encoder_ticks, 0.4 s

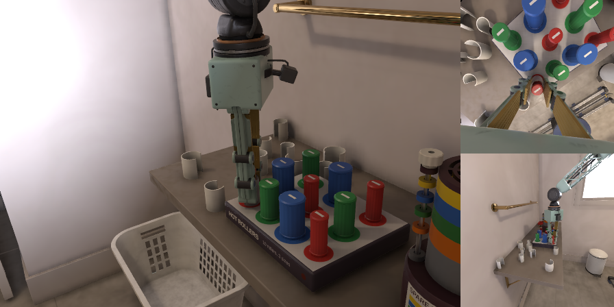R joints 11 59 71 0 50 34, 985 -179 76, 0 0 -100, -71 -70 0, 32. Torso joints 153. Camera 635 -748 439, 44 80 -41, 86 -51 -7
2169,2718,2853,2050,2619,2440,32,153

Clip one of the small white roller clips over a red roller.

2169,2718,2854,2050,2617,2440,47,153
